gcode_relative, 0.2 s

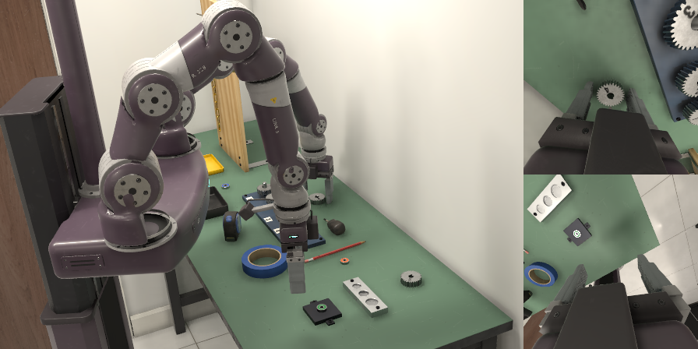R 331 -113 177, 0 0 -100, 0 -100 0, 94. L 381 505 15, 0 0 -100, -95 30 0, 62. Base. Camera 374 -1259 933, -7 90 -43, 99 3 -10

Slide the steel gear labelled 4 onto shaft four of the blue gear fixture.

T2 G91 G1 X-0.5 Y-0.4 Z-0.3
